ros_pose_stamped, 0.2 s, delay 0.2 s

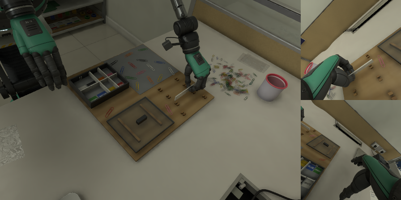R 431 9 207, 0 0 -100, 100 0 0, 96, tips 15 -12 123, 21 106 124, 4 106 125, -13 107 122, -28 104 102. L 611 424 58, 0 0 -100, -100 -4 0, 0, tips 15 -40 123, 21 -54 123, 4 -54 123, -10 -40 62, -21 -39 56. Camera 892 -104 609, -43 49 -75, 64 76 13
right_pose: {position: {x: 0.4309, y: 0.0095, z: 0.2070}, orientation: {x: -0.707, y: -0.707, z: 0.000, w: 0.001}}
right_gripper: {position: 0.0960}
right_thumb: {thumb_x: 0.0149, thumb_y: -0.0120, thumb_z: 0.1231}
right_index: {index_x: 0.0211, index_y: 0.1056, index_z: 0.1242}
right_middle: {middle_x: 0.0039, middle_y: 0.1063, middle_z: 0.1253}
right_ring: {ring_x: -0.0126, ring_y: 0.1067, ring_z: 0.1216}
right_little: {little_x: -0.0282, little_y: 0.1043, little_z: 0.1022}
left_pose: {position: {x: 0.6108, y: 0.4236, z: 0.0582}, orientation: {x: 0.722, y: -0.692, z: 0.001, w: 0.001}}
left_gripper: {position: 0.0000}
left_thumb: {thumb_x: 0.0149, thumb_y: -0.0398, thumb_z: 0.1234}
left_index: {index_x: 0.0210, index_y: -0.0544, index_z: 0.1227}
left_middle: {middle_x: 0.0036, middle_y: -0.0545, middle_z: 0.1228}
left_ring: {ring_x: -0.0097, ring_y: -0.0401, ring_z: 0.0620}
left_little: {little_x: -0.0207, little_y: -0.0393, little_z: 0.0561}

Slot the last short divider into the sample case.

right_pose: {position: {x: 0.4305, y: 0.0092, z: 0.2071}, orientation: {x: -0.707, y: -0.707, z: 0.000, w: 0.000}}
left_pose: {position: {x: 0.5626, y: 0.3547, z: 0.1204}, orientation: {x: 0.582, y: -0.813, z: -0.012, w: -0.010}}
left_gripper: {position: 0.0002}
left_thumb: {thumb_x: 0.0156, thumb_y: -0.0436, thumb_z: 0.1220}
left_index: {index_x: 0.0208, index_y: -0.0514, index_z: 0.1211}
left_middle: {middle_x: 0.0038, middle_y: -0.0525, middle_z: 0.1220}
left_ring: {ring_x: -0.0099, ring_y: -0.0409, ring_z: 0.0616}
left_little: {little_x: -0.0202, little_y: -0.0392, little_z: 0.0561}
